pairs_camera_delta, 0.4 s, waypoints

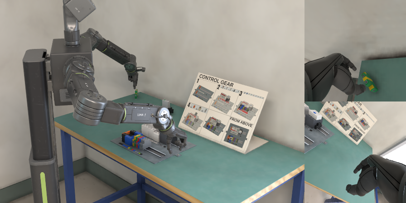R 92 189 1826, 0 93 36, 83 -21 53, 21, tips 12 16 104, 12 62 105, 5 37 62, -9 34 56, -18 33 50. L -102 -95 2810, 1 94 35, -11 35 -93, 27, tips 13 -12 105, 13 -67 105, 6 -37 62, -8 -34 56, -18 -33 50. Base. Camera 973, -1 -94 -35

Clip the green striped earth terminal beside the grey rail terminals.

R: position x=+0 y=+0 z=+0 rotation rx=+0.1 ry=+0.0 rz=+0.1 grip=+1 thumb thumb_x=+0 thumb_y=+0 thumb_z=+0 index index_x=+0 index_y=+0 index_z=+0 middle middle_x=+0 middle_y=+0 middle_z=+0 ring ring_x=+0 ring_y=+0 ring_z=+0 little little_x=+0 little_y=+0 little_z=+0 | L: position x=+2 y=+6 z=+2 rotation rx=+0.2 ry=+0.1 rz=-0.2 grip=-1 thumb thumb_x=+0 thumb_y=+0 thumb_z=+0 index index_x=+0 index_y=+1 index_z=+0 middle middle_x=+0 middle_y=+0 middle_z=+0 ring ring_x=+0 ring_y=+0 ring_z=+0 little little_x=+0 little_y=+0 little_z=-1 | base forward=+0 left=+0 turn_left=+0.0
